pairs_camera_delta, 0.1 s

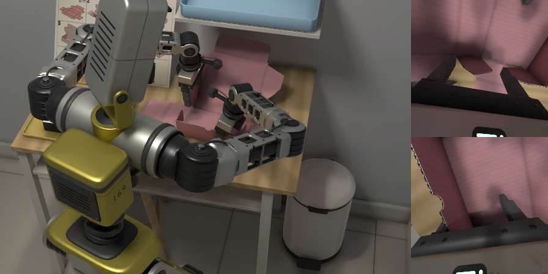R 50 -6 2043, -26 56 79, 43 -66 61, 81. L -38 -147 2100, 6 62 78, -35 75 -56, 94. Base. Camera 1457, -1 -71 -71

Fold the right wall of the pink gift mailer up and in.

R: position x=+1 y=+10 z=+11 rotation rx=-1.5 ry=-0.7 rz=+0.2 grip=+1 | L: position x=-3 y=+1 z=+4 rotation rx=-0.2 ry=+0.0 rz=+0.0 | base forward=+0 left=+0 turn_left=+0.0
